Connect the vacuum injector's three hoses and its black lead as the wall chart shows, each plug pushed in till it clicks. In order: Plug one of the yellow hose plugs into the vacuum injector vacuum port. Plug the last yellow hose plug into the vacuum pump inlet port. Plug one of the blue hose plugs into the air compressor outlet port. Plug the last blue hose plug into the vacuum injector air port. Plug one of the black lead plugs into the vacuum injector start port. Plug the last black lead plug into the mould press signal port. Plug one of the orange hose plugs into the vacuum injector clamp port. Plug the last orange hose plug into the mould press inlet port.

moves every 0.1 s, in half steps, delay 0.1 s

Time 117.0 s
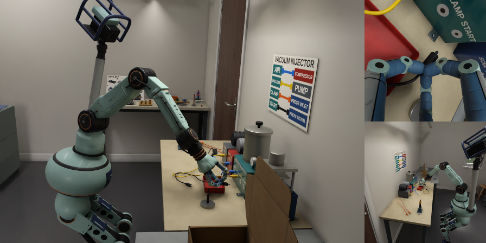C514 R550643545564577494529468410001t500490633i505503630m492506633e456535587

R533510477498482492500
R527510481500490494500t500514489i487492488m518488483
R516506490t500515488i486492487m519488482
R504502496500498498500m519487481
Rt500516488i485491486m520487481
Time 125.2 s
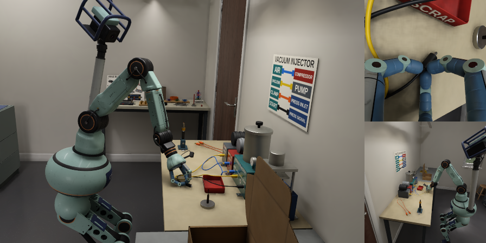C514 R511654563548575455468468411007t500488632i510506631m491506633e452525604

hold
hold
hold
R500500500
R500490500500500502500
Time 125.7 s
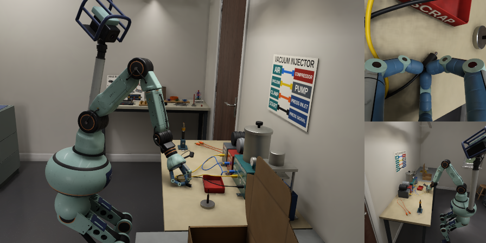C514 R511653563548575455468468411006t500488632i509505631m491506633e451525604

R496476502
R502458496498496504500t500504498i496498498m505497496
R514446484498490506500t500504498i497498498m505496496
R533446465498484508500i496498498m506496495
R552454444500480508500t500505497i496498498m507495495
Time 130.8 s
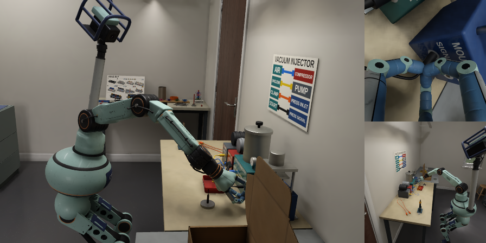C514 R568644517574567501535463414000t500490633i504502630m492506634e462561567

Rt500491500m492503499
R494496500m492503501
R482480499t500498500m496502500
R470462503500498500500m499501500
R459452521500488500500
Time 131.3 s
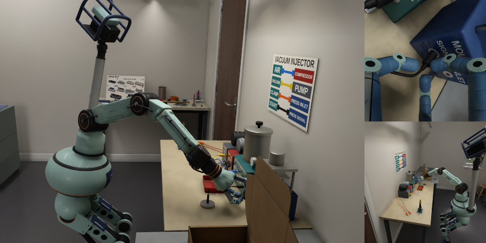C514 R566642517574567501534463414020t500481632i515508633m484509632e461559567

R455452541500478502500
R458460557500470502500
R462468571500464504500
R462472577500460504500
R462472579500460504500
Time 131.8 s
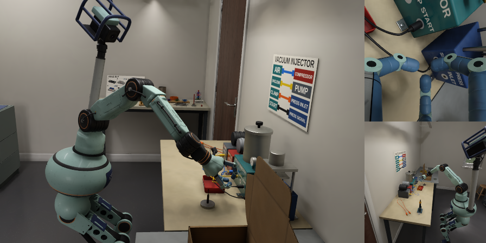C514 R555630529572567516552463423020t500482632i515509633m484509632e454544571

R462474579500460502500
R464476581500460502500
R464478583500460504500
R464480583500460504500
R464484585500460504500
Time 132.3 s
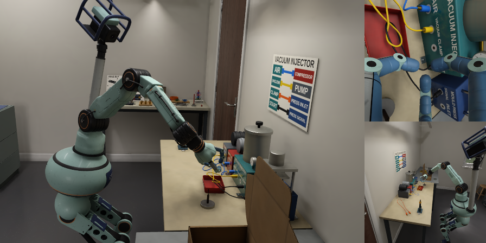C514 R543622554559569542578464450020t500482632i515509633m484509632e450533579

R466488585500460502500
R469490587500458502500
R469494587498458502500
R469498589498460502500
R471500591498460502500
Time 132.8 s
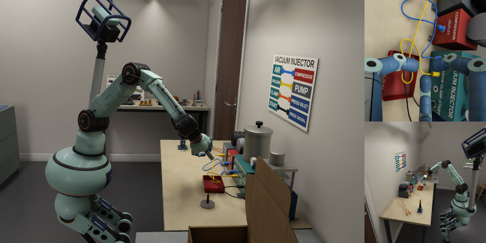C514 R533619578539570559592464482020t500482632i515509633m484509632e449529587

R473506589500460504500
R475510589500462502500
R475512589498462502500
R475514591498460502500
R475516589498460500500
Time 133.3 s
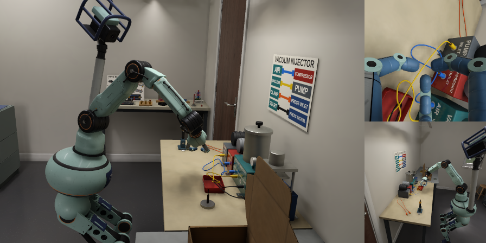C514 R526621600517572567593465513020t500482632i515509633m484509632e451527594

R477520587498462500500
R477522589498462502500
R477524589498462500500
R477524589498462500500
R479524589498462500500
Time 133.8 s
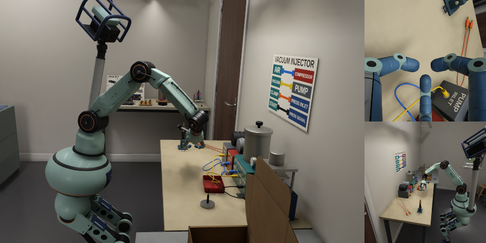C514 R517627627489574567580466550020t500482632i515509633m484509632e457530605

R479526589500462500500
R479528587500464500500
R480526579498468500500
R484520568498474498500
R486516554500484500500
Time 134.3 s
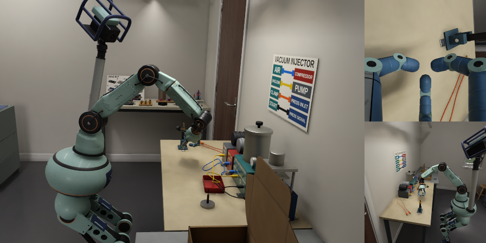C514 R511634650468575559559467574020t500482632i515509633m484509632e462534617

R489512540
R495506520
R498502508
hold
hold
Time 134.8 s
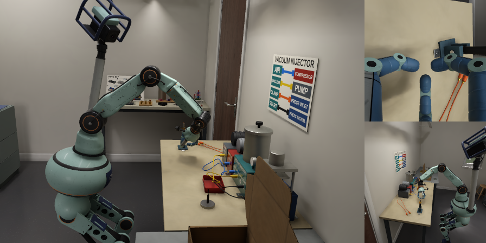C514 R509637657465574557555467576020t500482632i515509633m484509632e462535619

B501501500
B509503500
B524506500
B536510500
B541511500
B536510500
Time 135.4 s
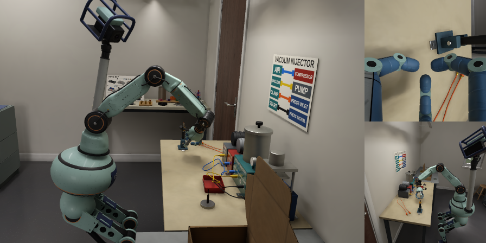C514 R520637661466574557556467576020t500482632i515509633m484509632e475535624

B522506500
hold
R494496496500500498500
hold
hold
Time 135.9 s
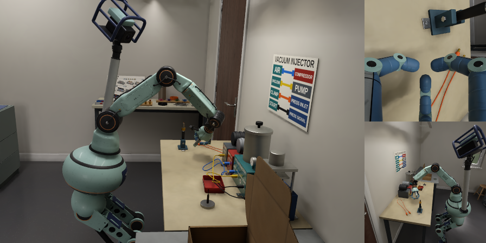C514 R527636664466575557555467576020t500482632i515509633m484509632e481535626

hold
hold
hold
R509496518500498500500
R519490537500494500500
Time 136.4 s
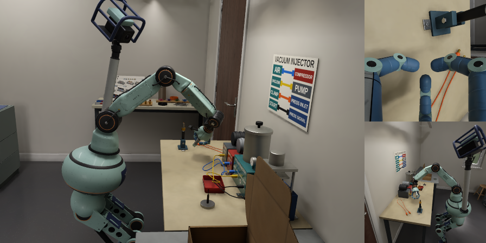C514 R527637664466575557555467576020t500482632i515509633m484509632e481535626

R526486555500490500500
R530486565500486500500
R536490575500484500500
R540500583500482498500
R540514581500482498500
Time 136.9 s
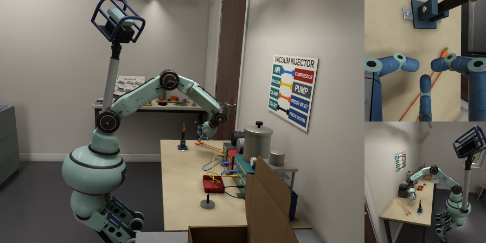C514 R536633681459575552545467583020t500482632i515509633m484509632e487545637

R536524575500484500500
R528532563502488500500
R521536549502490498500
R513534534
R507528522
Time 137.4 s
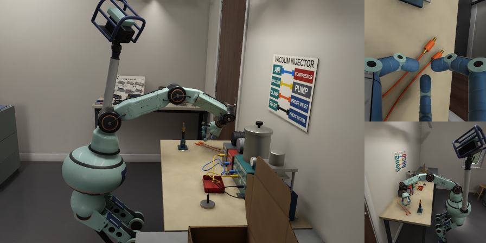C514 R543641698453576546533467588020t500482632i515509633m484509632e495565646

R502516510500500500500
hold
hold
hold
R490508506
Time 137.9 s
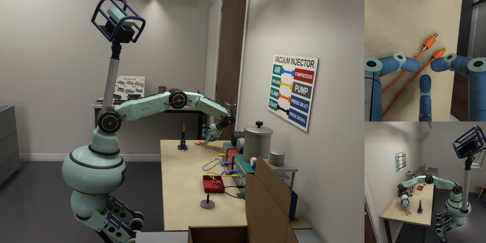C514 R544644700453576545533468589020t500482632i515509633m484509632e495567647

R478516515502498500500
R471522519502496500500
R469524519
R474526517500498500500
R480526513
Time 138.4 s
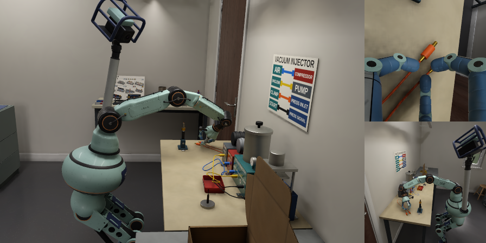C514 R537649705452575545532467589020t500482632i515509633m484509632e493564650

R488522510
R492516506
R496510504
hold
Rt500500501m500499501
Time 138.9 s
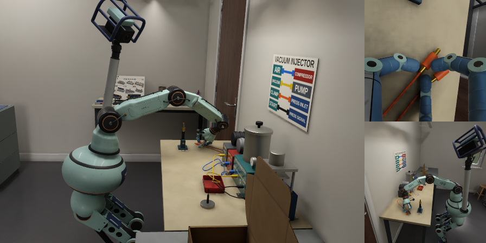C514 R535653706452575545531467589020t500482632i515509633m485510632e493564651

R498504502500498500500
hold
Rm499499501
Rt500502500i498499500m501498501
R498506502t500505500i495498500m504497500
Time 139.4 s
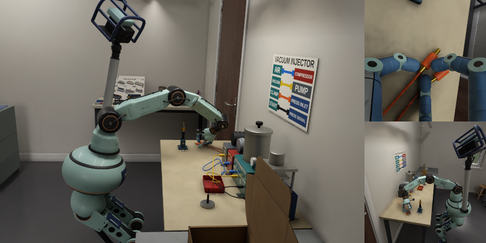C514 R535653706452576545531467589020t500482633i515509633m485509633e493564651

R498508502t500505500
Rt500505500i495497500m505497500
Rt500504500i496497500m504497500
R496506502t500504500i496497500m504496500
Rt500499500i500499500m504496500
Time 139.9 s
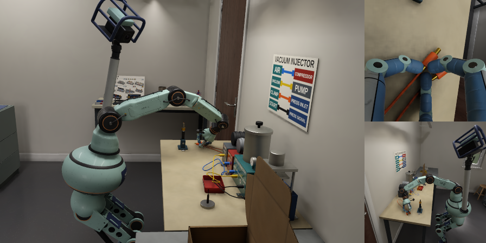C514 R535653706452576545530466589009t500488633i510506633m489508633e493564651

Rm504496500
Rt500505497i495496496m505496495
R498502500
R498496500
R500482496t500505497i494497497m505495495
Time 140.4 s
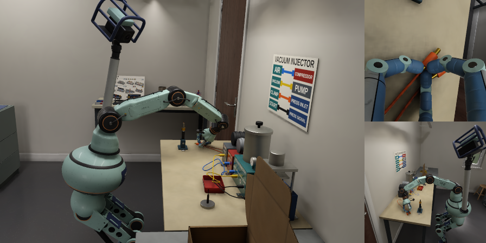C514 R535653706452575545530466589005t500489633i509505631m492507633e493564651

R504468492500502500500t500506496i494497497m506495495
R507456476500510500500i496498498m507494495
R507450460500520502500t500506496i496498498m507494494
R502452436500528502500t500507496i495497497m508493494
R496460416500534500500t500507495i494497496m509493492
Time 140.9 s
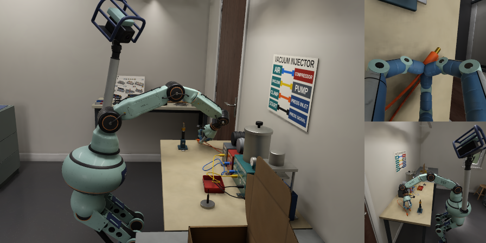C514 R536644702455575549538467586001t500490633i506503630m492506633e491556646

R493466406500536500500
R491468404500538502500t500509494i493496495m511492491
R491468404500538502500
R491466404500536500500t500510493i492495494m512491490
R493466404500536500500i491495493m513491489
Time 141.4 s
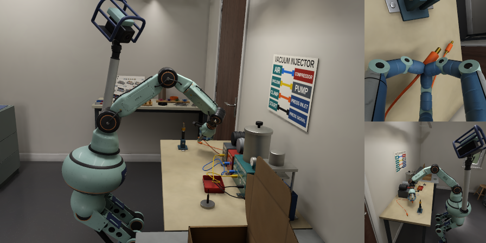C514 R535634674477575562568466566001t500491633i505503630m492507633e479532628

R493468402500538502500
R491468402500538502500t500511492i490494492m514490488
R491468404500536500500t500512491i489494491m515489486
R491466404500536500500
R491466404500536500500t500513490i488493490m516489485
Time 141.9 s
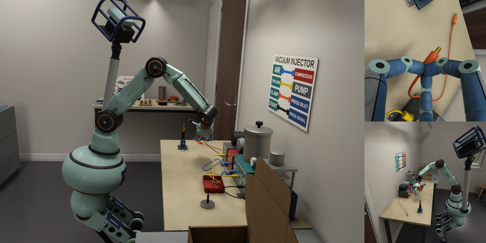C514 R534625650498574567585466540001t500491633i505503630m492507633e469523618

R491466404500538500500
R491468404500538502500t500514490i487492489m517488484
R491468402500536502500t500514489i486492488m518487483
R493466402500536500500i485491487m518487482
R493466404500538500500t500515488i485491486m519486481
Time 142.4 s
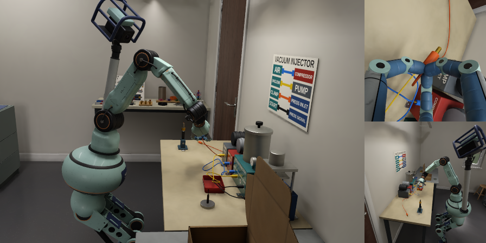C514 R532615621524574563594466504001t500491633i505503630m493507634e455514611

R491466404500538500500t500516487i484491485m520486480
R491466402500538500500i484490485
R493468402500536500500t500517486i483490484m521485478
R497472398500538500500
R499478398498538500500t500518486i482489483m522485477
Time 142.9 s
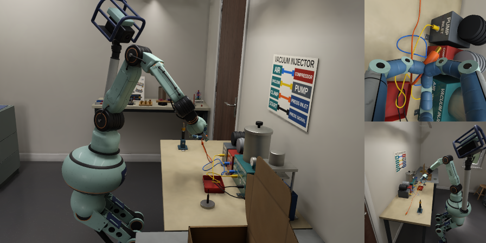C514 R531607596543573553590466473000t500491633i505503630m493507634e448511608

R505494398498538500500t500518485i482489482m522485476
R515510400500538500500t500519484i481489481m523484475
R527534409500538500500i480488480m523484474
R538558423500540500500t500520483i480488479m524483473
R542576447500540500500i479488478
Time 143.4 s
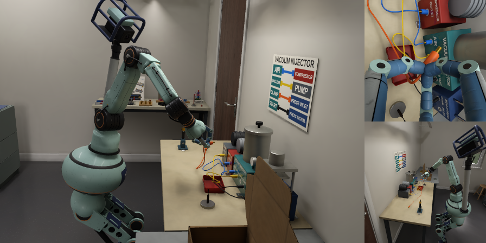C514 R536609566560573532573467441000t500491633i505503630m493507634e451515599

R547588465500538500500t500520482i479487477m525483471
R549594475498538498500
R551596480498538498500t500521481i478487476m526482470
R546588485498534500500
R540578487498528500500t500522480i477486474m526482468
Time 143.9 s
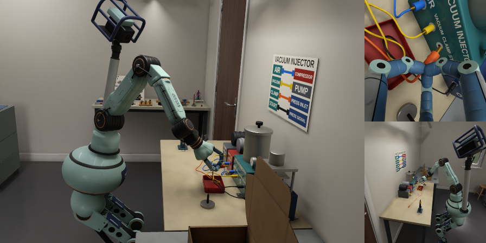C514 R548630557567573512550467420000t500492633i505503630m493507634e461523593

R532564491500520500500m527481467
R526548495t500523479i476486473m527481466
R516526500t500523478i476485472m528481465
R506510502t500522481i477486475m526482469
Rt500519484i481488481m523484475
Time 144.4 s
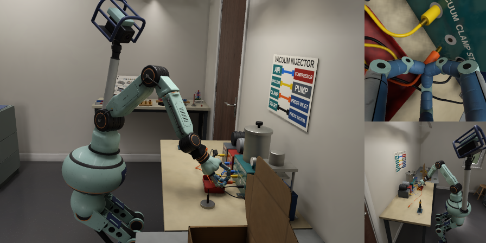C514 R556646554568573502538467414000t500492633i505503631m493507634e470533590

Rt500518485i481489482m522484476
hold
R504498500498502500500
R506496500498504500500
R508496502500504500500
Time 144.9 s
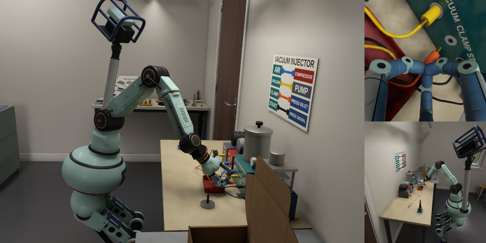C514 R556646554568573501538466414000t500492634i505503631m493507634e470533590

R508496502500504500500
R508496500500504500500
R510494502500504502500
R510494502500504502500
R508496502500504500500
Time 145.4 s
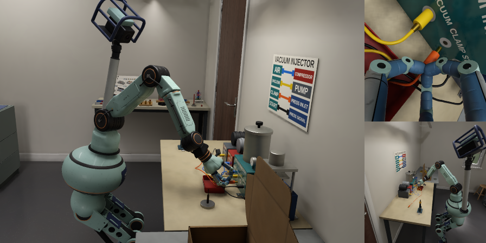C514 R558644554568574498534466412000t500492634i505503631m493507634e471532592

R508498500500504500500
R508498500
R510500500
R510500500
R508500502
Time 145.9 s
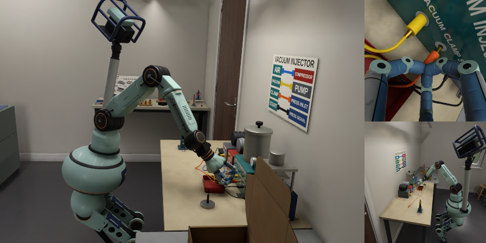C514 R561644554567574497532466412000t500492634i505503631m493507634e472533592

R510500502
R512500500t500520483i479488479m524483473
R514500500t500522480i477486475m526482468
R516498502t500524477i475485471m528481464
R514498502
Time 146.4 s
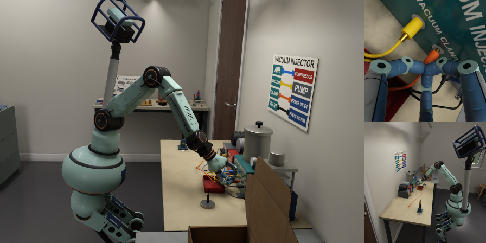C514 R563644554567574496532466412000t500491634i505503631m493507634e473534592

R516498502
R518498503
R522498503
R524498501
R518500501
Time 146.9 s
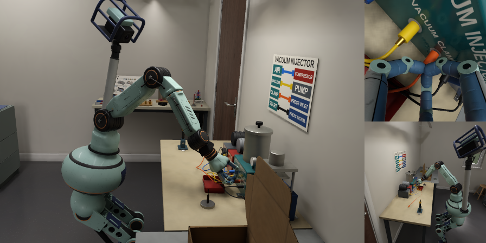C514 R564643554567574496532467412000t500491634i504503631m492507634e473534593

hold
hold
R508500500t500523478i476486473m528482465
R500500500t500515486i485491484m520486478
R500500500t500500495i501500497m503496492
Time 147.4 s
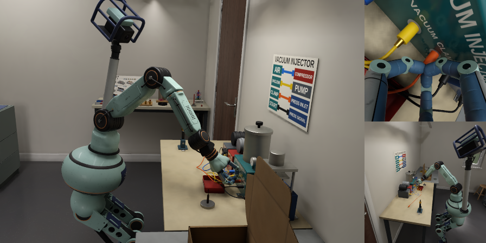C514 R564643554567574497533467412000t500491634i504503631m493507634e473534593

R500500500t500491500i511506502m493502498
Rt500490500i512507503m491503499
R494496500t500490501m490503500
R484480500t500497500i505503502m495502501
R472466505500498500500m499501500
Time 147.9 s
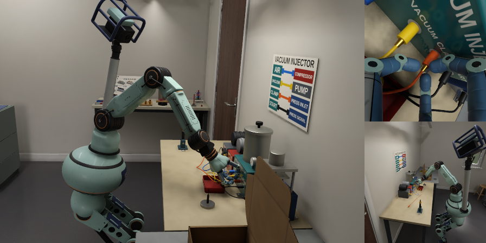C514 R564643554567574497532466412019t500482633i515508632m485509632e473534593

R467458527500490500500
R468460553500482500500m501500500
R476472579500474502500
R485486594500466502500
R489492602500464502500
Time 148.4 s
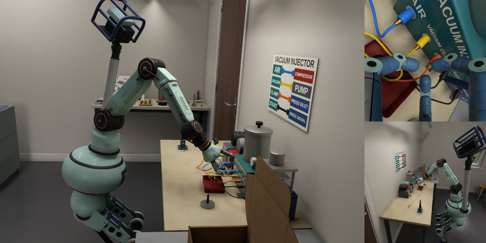C514 R556633565567574505543466416021t500482633i516509633m484509632e465524598

R489492602500462502500
R489490604500462502500
R489492602500462502500
R489492602502462500500
R489494602502462500500
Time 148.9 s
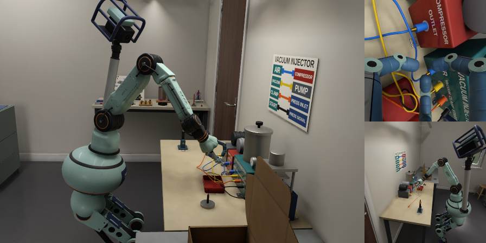C514 R552630596560575528571466438021t500482633i516509633m484509632e462519608

R491498602500462502500
R489504602500462502500
R489510600500464500500
R489514600500464500500
R489518602500462502500
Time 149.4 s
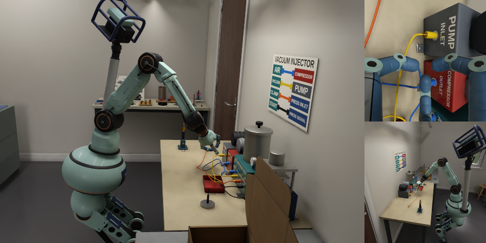C514 R549631622548575545587466464021t500482633i516509633m484509632e463519613

R489518600500462502500
R491516598500464500500
R489518602500464500500
R489518600500464500500
R489520596500466500500
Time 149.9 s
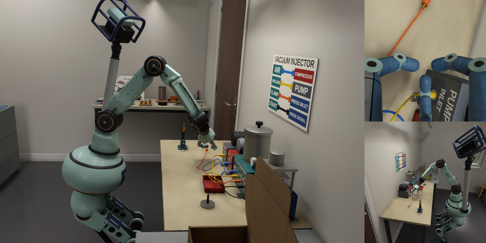C514 R545636653527576559594467499021t500482633i516509633m484509632e470524622

R492524582502470500500
R496528566502476500500
R497530548500486500500
R499528530
R500516514
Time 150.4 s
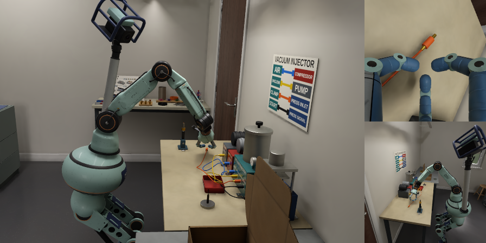C514 R543643671514576564592467519021t500482633i516509633m484509632e476529628

R500504502
hold
hold
R502508512500496500500
R505516522502492502500
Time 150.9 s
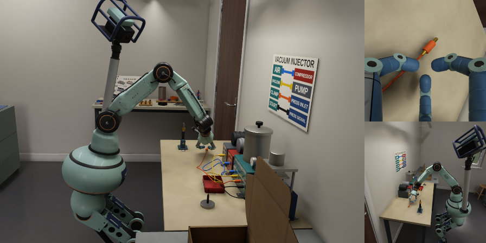C514 R543645673514576564592467519021t500482633i516509633m484509632e478531629

R505522528502492502500
R503524528500494500500
R503524522500496500500
R503522518
R502518512
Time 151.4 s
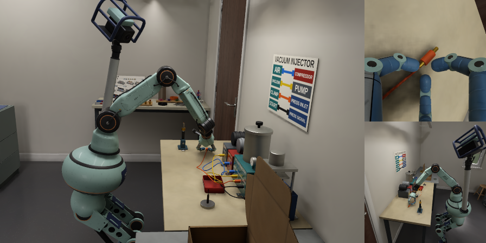C514 R544650680509576565591467525021t500482633i516509633m484509632e482536631

R502514508
hold
hold
R500504500t500505500i496497500m504498500
R500506500
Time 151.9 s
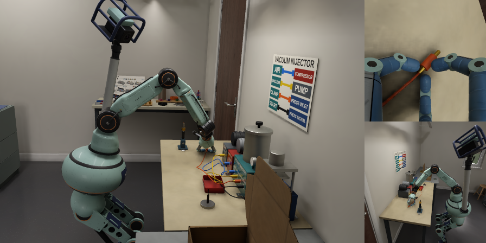C514 R544653682509575565591468525019t500483632i515509633m485509632e483538632

R500508500i495497500m504497500
Rt500504500i495498499m504497500
Rt500503501i495498500m504497500
Rt500504501i499500500m504497500
R500506500t500504500m500499500
